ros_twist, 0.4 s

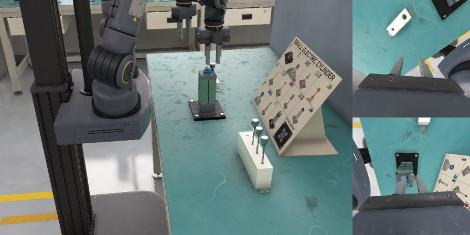R 412 25 195, 0 0 -100, 99 11 0, 27. L 340 273 224, 0 0 -100, -71 -71 0, 43. Base. Camera 136 -1270 680, 9 87 -48, 99 -11 -1

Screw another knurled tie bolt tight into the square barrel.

right_twist: {linear: {x: 0.014, y: -0.113, z: 0.056}, angular: {x: 0.00, y: 0.00, z: 0.61}}
right_gripper: {position: 0.035}
left_twist: {linear: {x: 0.000, y: 0.000, z: 0.000}, angular: {x: 0.00, y: 0.00, z: 0.00}}
left_gripper: {position: 0.043}
cmd_vel: {linear: {x: 0.000, y: 0.000}, angular: {z: 0.000}}
